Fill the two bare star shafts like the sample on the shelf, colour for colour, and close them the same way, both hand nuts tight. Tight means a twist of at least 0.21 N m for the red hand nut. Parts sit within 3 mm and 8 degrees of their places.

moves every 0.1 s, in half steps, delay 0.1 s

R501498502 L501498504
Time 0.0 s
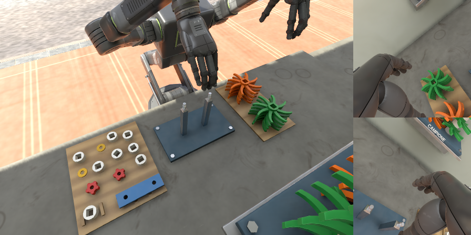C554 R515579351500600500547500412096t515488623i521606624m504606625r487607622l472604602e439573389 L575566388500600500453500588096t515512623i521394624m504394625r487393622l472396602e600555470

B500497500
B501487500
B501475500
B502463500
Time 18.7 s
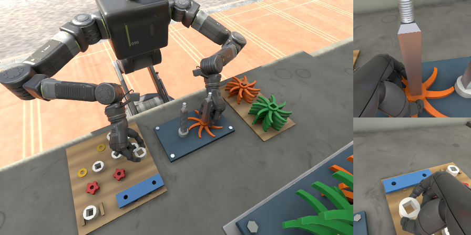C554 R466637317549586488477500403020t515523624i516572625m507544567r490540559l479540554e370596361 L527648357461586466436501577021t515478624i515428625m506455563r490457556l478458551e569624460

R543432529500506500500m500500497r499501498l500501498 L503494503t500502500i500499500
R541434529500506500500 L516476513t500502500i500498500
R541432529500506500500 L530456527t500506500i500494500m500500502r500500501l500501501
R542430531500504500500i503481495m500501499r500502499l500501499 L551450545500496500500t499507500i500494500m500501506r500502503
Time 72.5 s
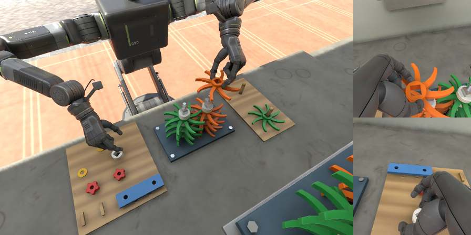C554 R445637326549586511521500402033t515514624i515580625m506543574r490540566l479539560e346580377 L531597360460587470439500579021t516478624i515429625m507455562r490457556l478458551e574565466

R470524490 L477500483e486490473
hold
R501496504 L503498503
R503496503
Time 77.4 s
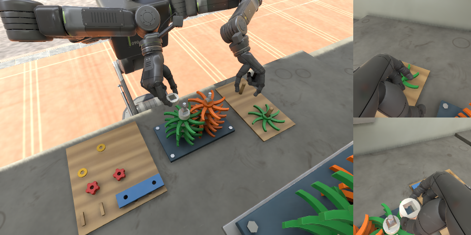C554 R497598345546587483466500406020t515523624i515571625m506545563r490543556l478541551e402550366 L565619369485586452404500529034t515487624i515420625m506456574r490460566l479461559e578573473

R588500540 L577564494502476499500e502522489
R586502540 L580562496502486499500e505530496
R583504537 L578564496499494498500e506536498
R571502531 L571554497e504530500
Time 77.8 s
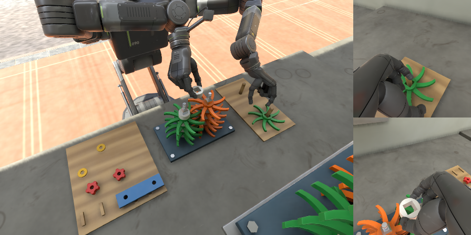C554 R516599353547587482464500407020t515523624i515571625m506545563r490543556l478541551e423550370 L583633367493587451401499514034t515487624i515420625m506456574r490460566l479461559e579578471

R552500525 L555542498e503520501
R526500512 L533540502i499490502
R511502500 L516536503505498502500i497480504
Li496473505
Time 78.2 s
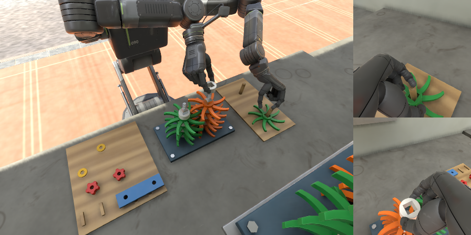C554 R525599357547587482464500407020t515523624i515571625m506545563r490543556l478541551e435551374 L592636366494585448401502515023t515486624i518440621m506456574r490460566l479461559e580581471

L504534505i495467504
Li494463504
Li494459502
R505498496 Li494457501
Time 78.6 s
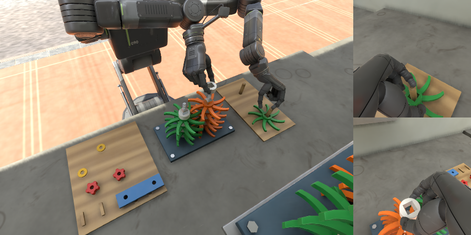C554 R525599357547586482465500406020t515523624i515571625m506545563r490543556l478541551e435551374 L591636366494585448401502515024t515486624i517439622m506456574r490460566l479461559e580581471

R508500493 Li494457499
Li499491499
R498494501 Li502516502
Li503520503
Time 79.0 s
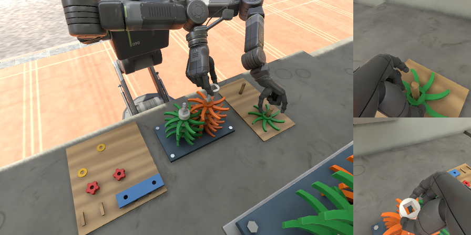C554 R527600356547587483465500406020t515523624i515571625m506545563r490543556l478541551e436551374 L594642366493587451401500514043t515487624i512402623m506456574r490460566l479461559e580583471

R493496503500500500500 Li502513501
R496500501 Li501506500
hold
R498510501 L502508499
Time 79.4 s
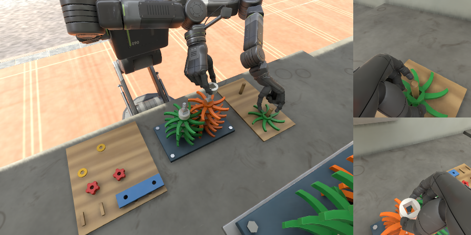C554 R526599356547587482465500406020t515523624i515571625m506545563r490543556l478541551e436551374 L593641367493587450401500514034t515487624i515419625m506456574r490460566l479461559e580582471

R494532502500498500500 L507524497
R491548505 L509536496
R493548503 L506536498500498500500
R496540501 L500526500t500496500i500505500
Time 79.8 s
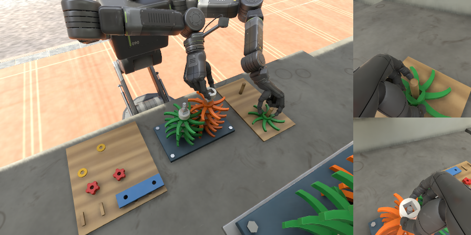C554 R526607357547587483466500406020t515523624i515571625m506545563r490543556l478541551e436553373 L594647366493587451401500514034t515486624i515419625m506456574r490460566l479461559e580585470

R498536501 L498512501t500491500i500511500
R498526501t500511498i501489498 Lt500489500i500512500
R496514501t500501500i500499500 Lt500499500i500501500
Rt500499500i500501500 Lt500494499i501506499m500500499r500500499l500500499
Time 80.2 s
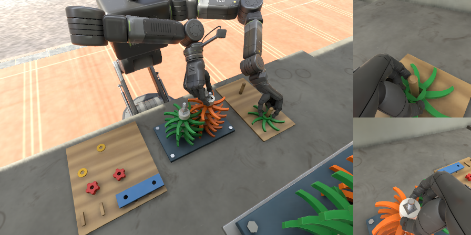C554 R526614357547587483465500406021t515522624i515572625m506545563r490543556l478541551e437557371 L595649366494587450401500513022t515479624i515428626m506456574r490460566l479461559e580587469

Rt500498500i500501500 Lt501486497i502514497m500500497r500500497l500500497
Rt500498500i500501500 Lt501482496i502518495
Rt500498500i500502500 Lm500500497r500500497l501500497
Rt500494500i500507500m500499504r500498502l500499502 Lt501480496i502519495m500500497r500500497
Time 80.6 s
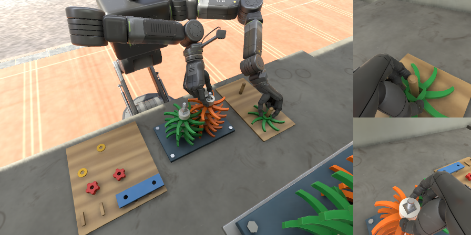C554 R526614357547587483465500406025t515520624i515574626m506545563r490543556l478541551e437557371 L595650366494587451401500513021t515478624i515430625m507456571r490460563l479461557e580587469

Ri500506500m500500506r500498506l500499503 Lm500500497l501499498
Rm500500506r500500505l501497504 Lt502480495m500500497r500500497l500500498
Rt500498500m500500506r500500503l501499505 Lm500500497l500500498
Rm500499505r500500502 Lm500500497r500499497l500500498
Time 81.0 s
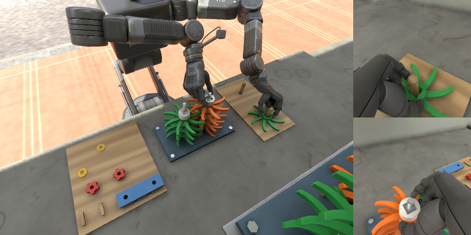C554 R526614357547587483465500406033t515514624i515580626m506545569r490541561l479539555e437557371 L595649366493587450401500513020t515478624i515429625m507456567r491460560l479460554e580587469

Rm500499504r500500502l500500503
R496486501r500500502 L498488501m500500497l500499499
R494460502r500500502l500500502 L498466501m500499498r499499499l500499499
R488438502r500500502 L498440501e499472509
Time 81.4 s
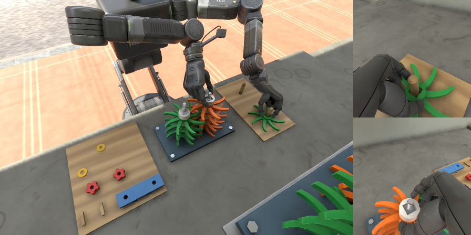C554 R526612357546587483466500406033t515514624i515580626m506544574r490541564l478539559e437557371 L595648366493587451401500513020t515478624i515429625m507456564r491459557l479460552e580586469

R479430501 L496422501e498466507
R461440493r500499501 L492414501r500499499l500499499e498468505
R432464479 L487412499e496468501
R411482467e412486478 L472414494e493468498
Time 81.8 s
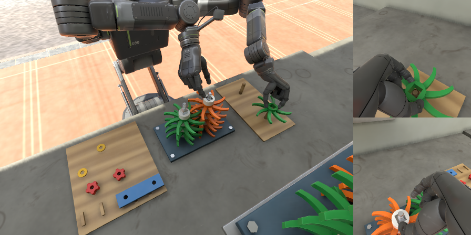C554 R520599356547587483465500406033t515514624i515580626m506544574r490540566l478539560e431551372 L594632366494587450401500513021t515478624i515429625m507455563r490458556l478458551e579580471

R398492462e402492477 L448422488e489470487
R398496462500498500500 L432428485e487464477
R399502459498496501500 L426430485
R408510454499490503500t500499500 L425432483
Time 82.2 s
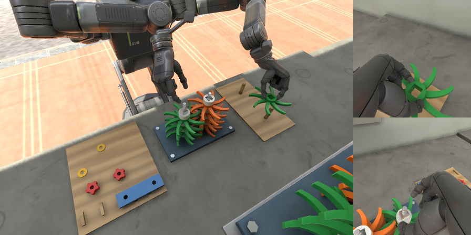C554 R499598348547587483466500406033t515514624i515580626m506544574r490540566l478539560e410549367 L583616363494587450401500513021t515478624i515429625m507455563r490458556l478458551e578573469

R419522443500482506500 L425432483
R431534436500474511500i500501500 L421436483
R451540437500468511500 L416442482e473462461
R465544441498466511500t500499500 L411450480e465460453
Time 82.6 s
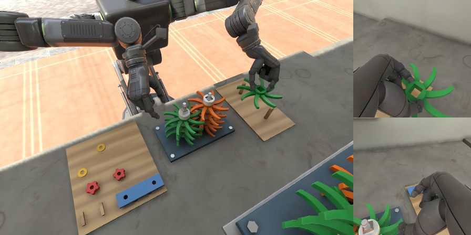C554 R483604336544589490481498402034t515513624i515581626m506544574r490540566l478539560e389556364 L567603360494587450401500513021t515478624i515429625m507455563r490458556l478458551e573566462

R474544443498466511500 L409462481e462464450
R479544446498466511500i500501500 L407478482e461474447
R481540445500464511500 L405484480e460482445
R479544446500464511500t500499500 L402492479e454484440
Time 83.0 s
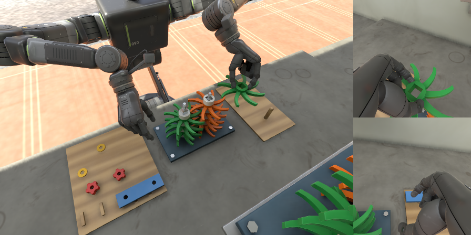C554 R478614324538592500507497400035t515512624i515581626m506544574r490540566l478539560e380564363 L548597355494587451401500513021t515478624i515429625m507455563r490458556l478458551e566558453

R479544446498464511500 L402500479e450486440
R478546442498466511500t500499500i500501500 L402502479e446486443
R476554436498466511500 L403502481e443488445
R473558429497470510500 L403500481
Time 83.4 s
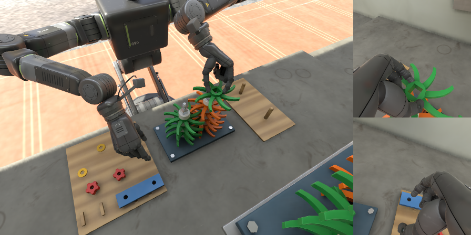C554 R473624311529595509533499405036t515512624i515582626m506544574r490540566l478539560e377571361 L527597350494587451401500513021t515478624i515429625m507455563r490458556l478458551e555555440

R472562425498478507500 L403502481
R473560429498484505500 L414502481
R477554438 L433502487
R484536457 L459500494
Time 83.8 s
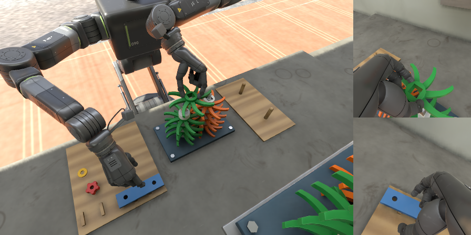C554 R466638295523597513547501411036t515511624i515583626m506544574r490540566l478539560e380580358 L507598346494587451401500513021t515478624i515429625m507455563r490458556l478458551e542554429

R493516481 L483498500
hold
hold
hold
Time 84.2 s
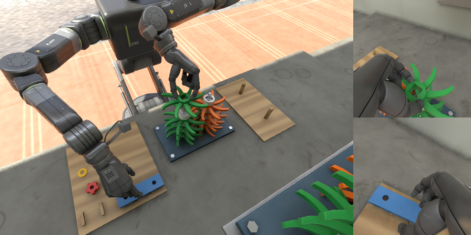C554 R465642291523597512547500412036t515511624i515583626m506544574r490540566l478539560e382584357 L504598345494587451401500513021t515478624i515429625m507455563r490458556l478458551e538554426

hold
hold
R498496505 Lt501481495r500499500
R497494508
hold
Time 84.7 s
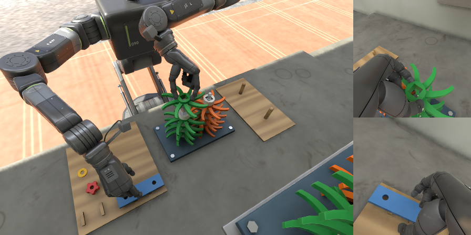C554 R464642291523597512547500411036t515511624i515583626m506544574r490540566l478539560e382583357 L504598345494587451401500513021t515478624i515429625m507455563r490457556l478458551e538554426

hold
hold
R512516491 L502522506498498501500e499502498
R519532482 L505544507496496500500e501516491
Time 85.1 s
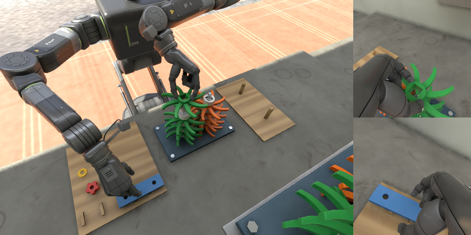C554 R464642291523597512547500411036t515511624i515583626m506544574r490540566l478539560e381583358 L504598345494587450401500513021t515478624i515429625m507455563r490457556l478458551e538554426

R516540485 L505550507e502522489
R509534495t500503500i500498500 L503542503
R503518501t500509500i500492500 L500536504
Rt500512500i500488500 L500530504t500486497i502515497
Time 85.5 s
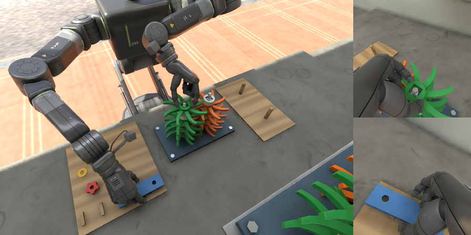C554 R467650288523597512547500412034t515513624i515581626m506544574r490540566l478539560e387588356 L504609345495586449401501511021t515478624i515429625m507455563r490457556l478458551e539557425

Rt500501500i500498500 L500518504t500495499i501505499
Rt501506499i501494499m500500499r500500499l501500499 Lt500501500i500499500
Rt501513497i502487497m500500497r500500497l501500497 Lt500501500i500499500
Rt501519496i502482496 Lt500502500i500499500
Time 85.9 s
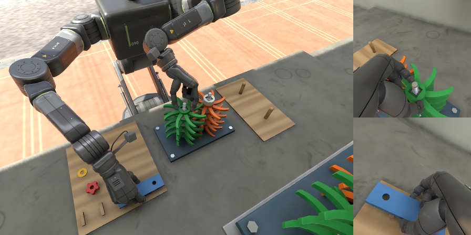C554 R467650288523597512547500412025t515519624i515575625m506544573r490540565l479539559e387588356 L504612346495586449401501511023t515479624i515427625m507455563r490457556l478458551e540560424

Rm500500497r500500497l501500497 Lt500502500i500498500
Rt501520496i502480496m500500497r500500497 Lt500506500i500495500m500500502r500501501l500501501
Rm500500497l500500498 Lt500506500i500494500m500501505r500500503
Ri502480495m500500497r500500497l500500498 Lm500500506r500501504l501502505
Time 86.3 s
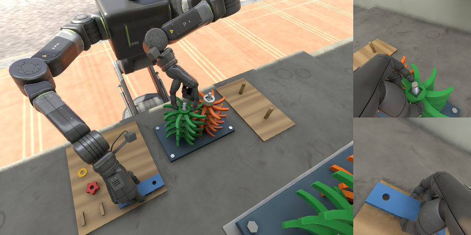C554 R467650288523597512547500412023t515520624i516574625m506544569r490540561l479539556e387588356 L504612346495586449401501511029t515483624i515423625m507455564r490457557l478459551e540560424

Rm500500497l500500498 Lm500500506
Lm500500505r500503504l501502504
Rt502520495m500500497r500501498l500501498 Lm500501504r500502504l500501504
Lm500501503r500501505
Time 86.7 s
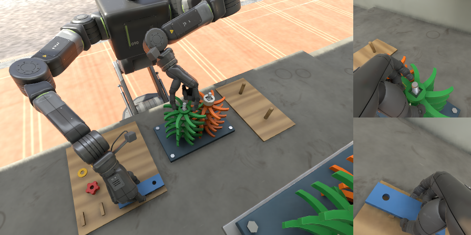C554 R467650288523597512547500412023t515520624i515573625m506544566r490540559l479539554e387588356 L504612346495586449401501511033t515486624i515420625m507456572r490460562l479461556e540560424

Lr500500502l500499503
R499494503m500501498r499501499l500501499 L501494504r500500502
R499476503 L502472506
R501456504 L504448509
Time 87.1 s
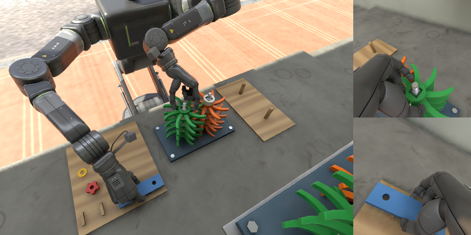C554 R467650288523597512547500412023t515520624i515573625m506544563r490541557l478541552e387588356 L504612346495586449401501511033t515486624i515420625m507457574r490460566l479461560e540560424

R507434512r500502499l500501499 L511432517e505470519
R512424521e500462504 L523436526e516470530
R521420533e500456504 L549458539e540476543
R529422543e500458506 L574482553
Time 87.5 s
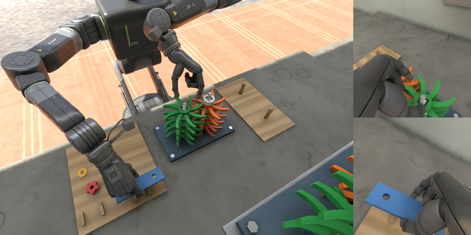C554 R469637291523597512546500411023t515520624i515573625m506545562r490543556l478542551e386582357 L507599349495586449401501511033t515486624i515420625m507457574r490460566l479461560e542554429

R531424548e504460505 L587494561
R531424548e505460507 L587494561
R528426547e505460509 L585496560
R531424548 L585496562502502499500
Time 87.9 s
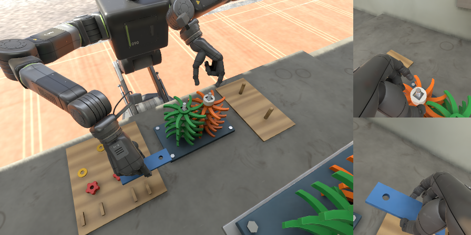C554 R475621300523597512546500411023t515520624i515573625m506545562r490543556l478542551e385573358 L525598362494586449401500511033t515486624i515420625m507457574r490460566l479461560e556553443

R532426550 L582496565502506499500
R535430553 L583498567500508500500
R537436559 L580496570500512500500
R541446564 L576496572500514500500e545534613
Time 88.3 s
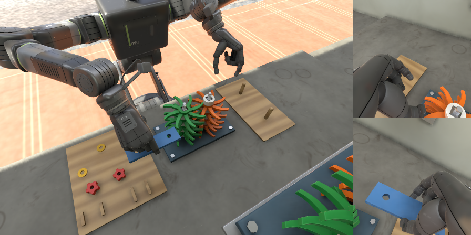C554 R482606311523597512546500411023t515520624i515573625m506545562r490543556l478542551e387565360 L543598375492586449401500516033t515486624i515420625m507457574r490460566l479461560e570557462

R545460568 L575496574500518500500
R547472572 L573496575502520499500
R547486574e529474508 L573496575502520499500
R548496576e533474509 L573496573502518499500
